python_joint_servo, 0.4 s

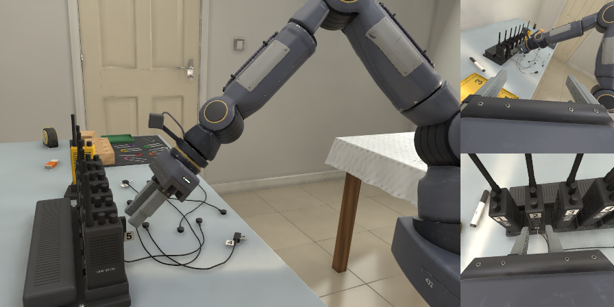R joints 9 38 -1 97 26 1 126, 639 -257 108, 69 13 -71, 18 -98 0, 30. L joints -2 -19 -5 130 58 56 95, 330 93 372, 39 -86 -32, -83 -48 29, 110. Torso joints 502. Camera 621 330 400, -23 -93 -29, -97 23 5
right.servo_j([0.163, 0.672, -0.014, 1.684, 0.451, 0.013, 2.200])
right.gripper.move(0.030)
left.servo_j([-0.040, -0.337, -0.084, 2.269, 1.005, 0.975, 1.666])
left.gripper.move(0.110)
torso.move(0.502)

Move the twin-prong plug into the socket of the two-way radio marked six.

right.servo_j([0.170, 0.722, -0.004, 1.640, 0.452, 0.003, 2.194])
right.gripper.move(0.022)
left.servo_j([-0.040, -0.339, -0.084, 2.270, 1.004, 0.975, 1.666])
